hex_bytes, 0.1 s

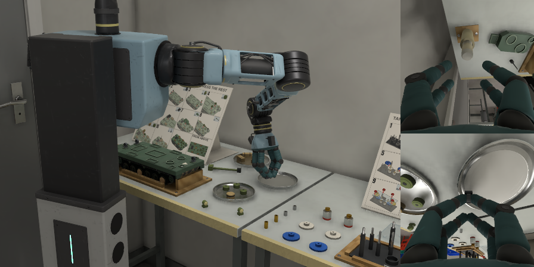R 223 623 1526, 14 95 -28, 90 0 44, 1, tips 19 -6 130, 19 11 130, -19 6 130, -19 -6 130. L -385 512 1936, -19 97 -17, 68 0 -73, 48, tips 19 32 131, 19 -32 131, -19 -32 131, -19 31 131. Base. Camera 1449, 0 30 95, 100 0 0

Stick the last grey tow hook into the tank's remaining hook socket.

8576DF75F7D7806792FFF80080080080080080080080080080080080080080080080080080091E800800800800800800800800800800800800800800800
